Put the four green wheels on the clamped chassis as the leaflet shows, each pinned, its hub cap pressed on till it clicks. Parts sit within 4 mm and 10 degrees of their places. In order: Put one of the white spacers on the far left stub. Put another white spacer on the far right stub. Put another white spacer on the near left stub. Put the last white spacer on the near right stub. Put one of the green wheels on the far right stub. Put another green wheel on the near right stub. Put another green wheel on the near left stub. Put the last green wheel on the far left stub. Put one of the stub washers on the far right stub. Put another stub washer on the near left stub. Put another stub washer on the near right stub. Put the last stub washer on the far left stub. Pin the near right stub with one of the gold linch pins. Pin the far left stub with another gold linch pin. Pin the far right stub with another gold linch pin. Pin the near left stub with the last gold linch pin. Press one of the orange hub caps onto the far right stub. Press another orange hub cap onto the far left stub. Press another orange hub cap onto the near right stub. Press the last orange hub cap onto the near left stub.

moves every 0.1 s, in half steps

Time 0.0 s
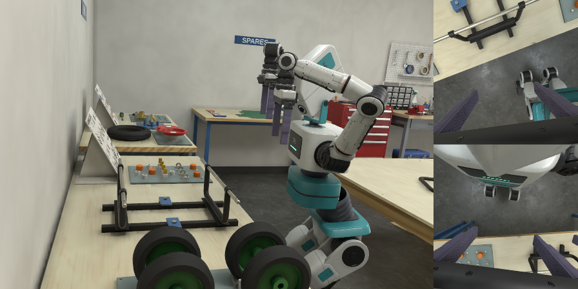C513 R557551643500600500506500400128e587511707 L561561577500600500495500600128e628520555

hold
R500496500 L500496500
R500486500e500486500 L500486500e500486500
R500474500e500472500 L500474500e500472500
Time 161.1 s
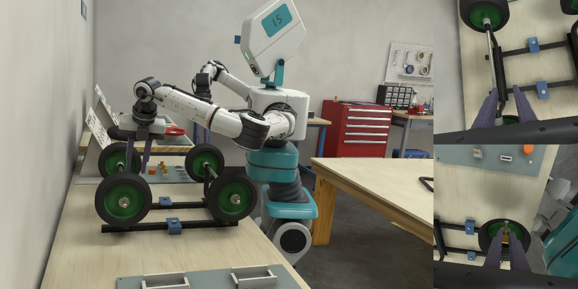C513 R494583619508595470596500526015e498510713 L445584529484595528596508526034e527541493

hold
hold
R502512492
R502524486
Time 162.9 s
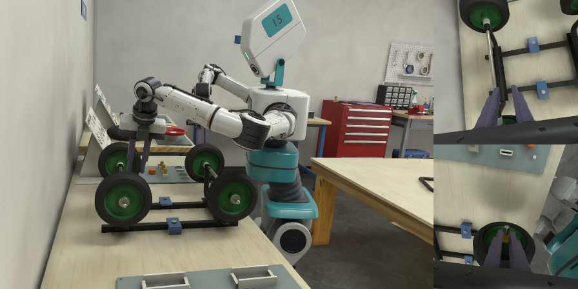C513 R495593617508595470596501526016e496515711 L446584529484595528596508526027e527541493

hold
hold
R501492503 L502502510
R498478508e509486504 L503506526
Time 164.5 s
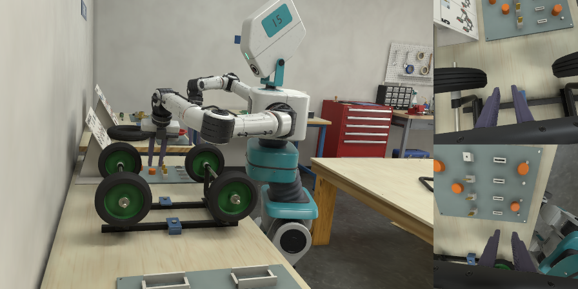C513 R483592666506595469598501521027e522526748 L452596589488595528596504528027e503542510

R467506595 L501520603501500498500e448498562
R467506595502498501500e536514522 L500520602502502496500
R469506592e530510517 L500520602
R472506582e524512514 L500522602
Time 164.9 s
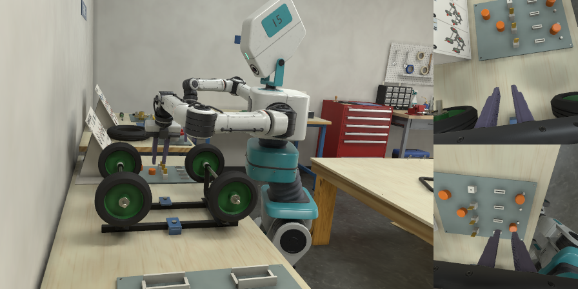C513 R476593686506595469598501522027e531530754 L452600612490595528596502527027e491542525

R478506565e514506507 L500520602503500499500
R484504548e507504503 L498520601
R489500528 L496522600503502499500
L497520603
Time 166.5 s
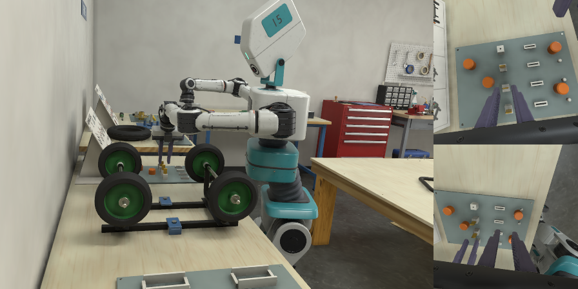C513 R472594698506595470598501522027e533531755 L451614663492595530596500526027e482550572

L498528499
L498524499
L500520500
L500514500
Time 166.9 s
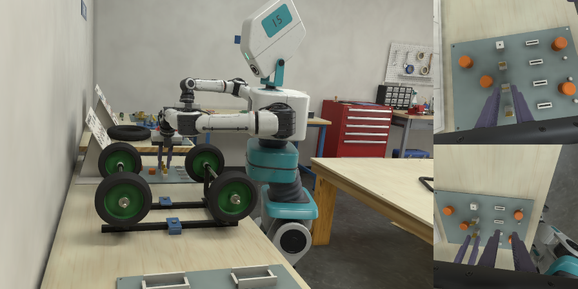C513 R472594698506595470598501522027e533532755 L450620663492595530596500527027e482552572

hold
hold
hold
L500500500500500500473
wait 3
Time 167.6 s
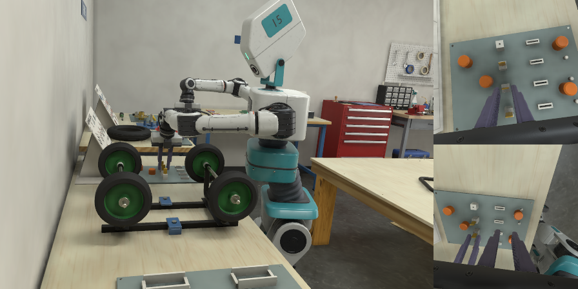C513 R472594698506595470598501522027e533532755 L451621663492595530596500526027e482553573

hold
hold
L500492500
L500478500
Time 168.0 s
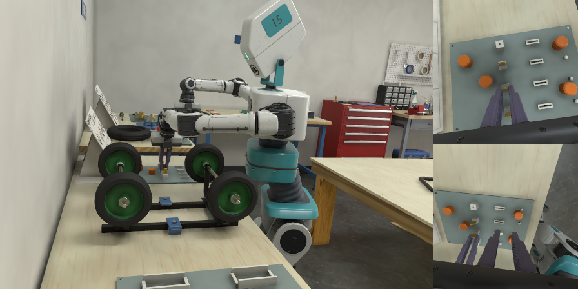C513 R472594698506595470598501522027e533532755 L451621663492595530596500526015e482553572

L499468497
L499466493498500499500
L494468480497500501500
L488470456496502503500
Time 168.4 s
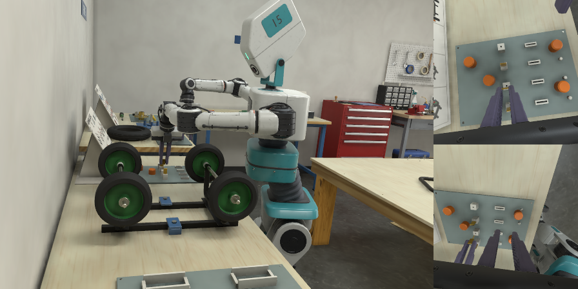C513 R472594698506595470598501522027e533532755 L450614661492595529596500527015e482549571

L485470430494502504500
L487468412491500505500e498472435
L491468400488500506500e503468426
Re500498500 L493470395486502506500e507468426
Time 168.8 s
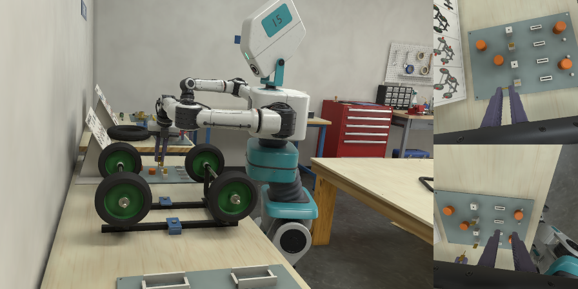C513 R472594698506595470598501522027e533531755 L447607643488596523596506526015e482543556

L497472392484502506500
L501474392484502506500
L504474391485502508500
L508476391486502506500
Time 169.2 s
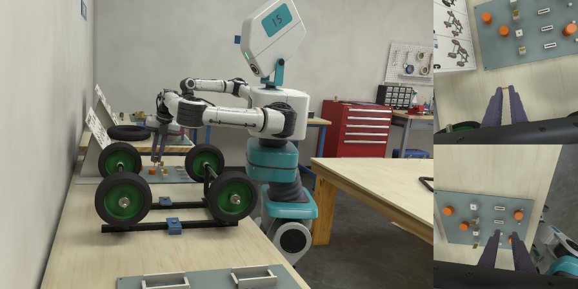C513 R472594698506595470598501522027e533531755 L447601622483597515596514523015e485538539

L512478392487502505500e532476429
L513480395490500502500
L517482395
R500500500 L520482394501500498500
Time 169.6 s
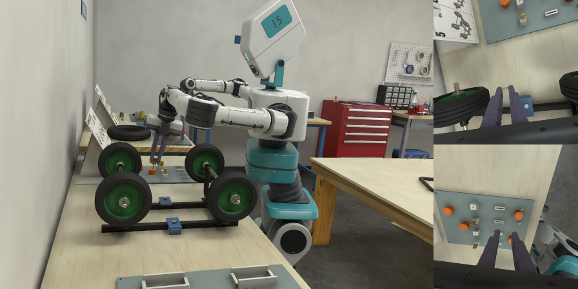C513 R472594698506595470598501522027e533532755 L449596598479597507596519522015e494535522

L522484395504500497500
L524486399504498495500e571502421
L528488400507498495500e576502430
L530486401510500494500
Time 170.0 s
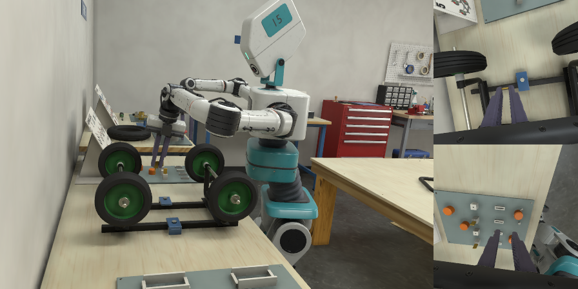C513 R472594698506595470598501522027e533531755 L455593575481598511596517523015e511536503

L530488401510500494500
L530490401508498493500
L531490399508498493500
L531490399508498493500
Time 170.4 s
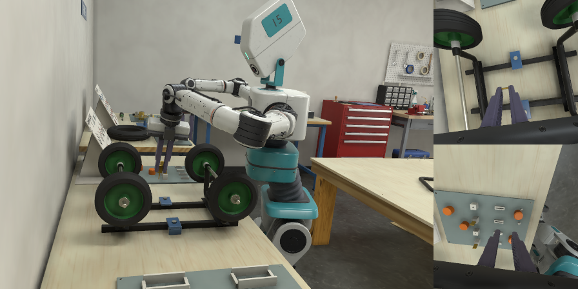C513 R472594698506595470598501522027e533532755 L461590553485597518596510524015e530540492

L531490399507498495500
L530492401507500495500
L529492399504500495500
L527492398504500495500
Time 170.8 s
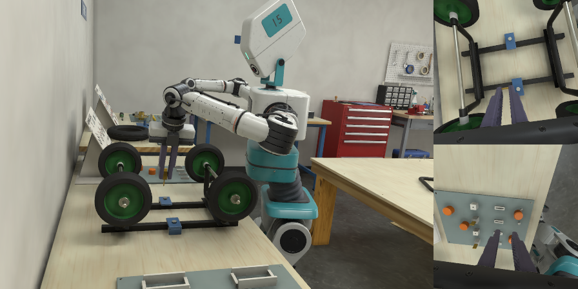C513 R472594698506595470598501522027e533532755 L468588531489596524597505525015e545541487

L523492398504498497500
L515492396504498497500
L503490397
L488488401501500498500
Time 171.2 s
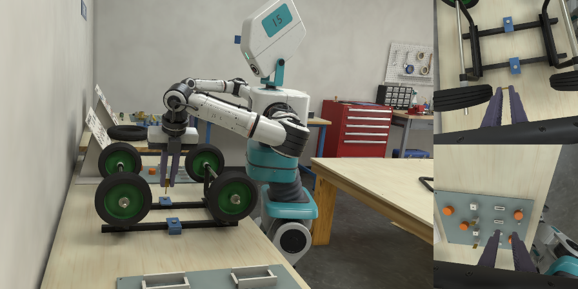C513 R472594698506595470598501522027e533532755 L472586505491595528597502526015e551542487

L463486416501500498500
L437484436e421484517
L420484459498500499500e406476525
L410482479498498499500
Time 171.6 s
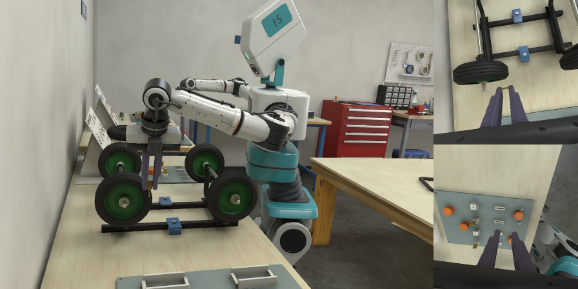C513 R472594698506595470598501522027e533532755 L463583491492595531597500526015e535539490

L419486492
L439492502
L461502503497500501500
L481516502
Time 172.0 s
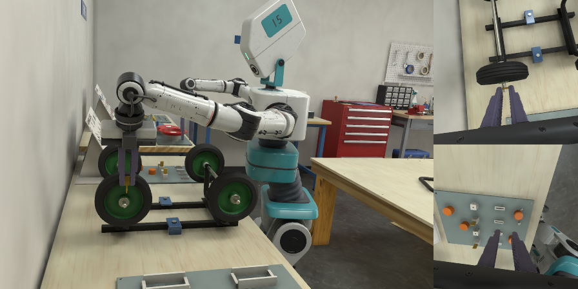C513 R472594698506595470598501522027e533532755 L447581490492595530596499526015e520536497

L495522502
hold
hold
hold
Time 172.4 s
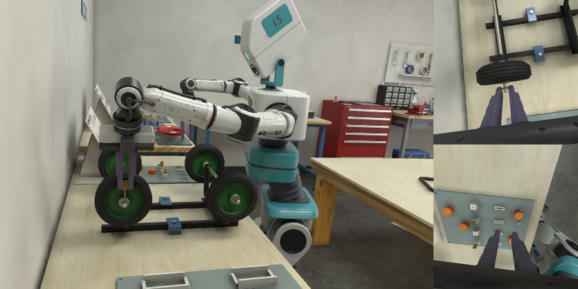C513 R472594698506595470598501522027e533532755 L447584490492595530596500526015e520537497

hold
L497510507
L494520513
L496522509
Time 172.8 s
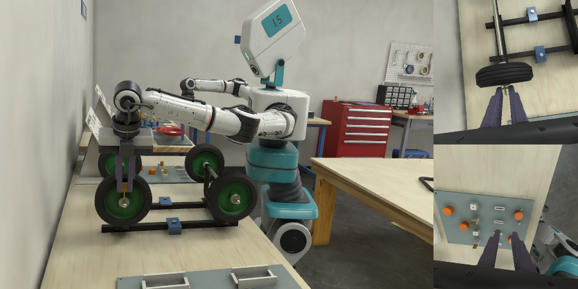C513 R472594698506595470598501522027e533532755 L446586492493595530597499526015e520538497

L498520504
L500520500
L500522500
L500520500
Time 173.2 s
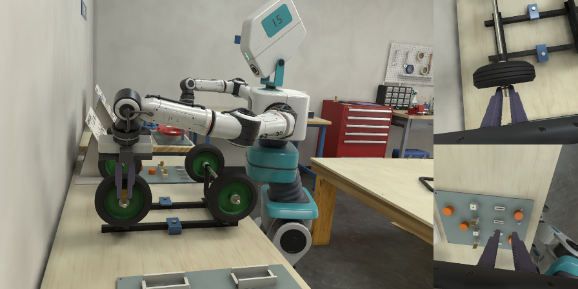C513 R472594698506595470598501522027e533532755 L446591492492595530596500526015e521540496

L500518500
L500510500
L500504500
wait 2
L500502500500500500512
hold
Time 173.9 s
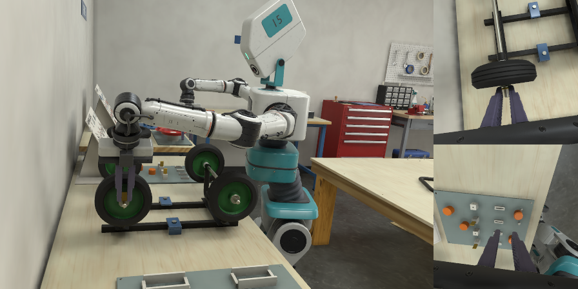C513 R472594698506595470598501522027e533532755 L446592492492595530596500526015e521540496

hold
L500502500
R498508504500502500500 L502492496
R491524509500506500500 L502474492
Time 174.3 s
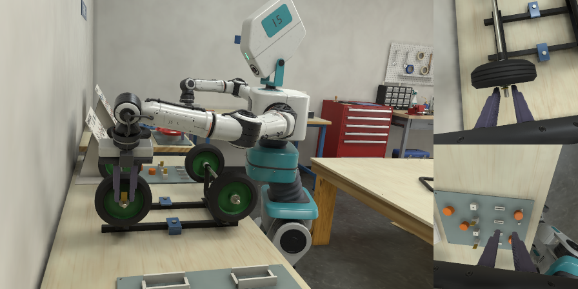C513 R472595698506595470598501521027e534532755 L446592491492595530596500526027e522540496

R485542517500512500500 L503452488500498500500
R480554524500520500500 L508432488497494501500
R480554524500520500500 L511424501493492501500
R485544517500512500500 L511430523492490503500e523476489
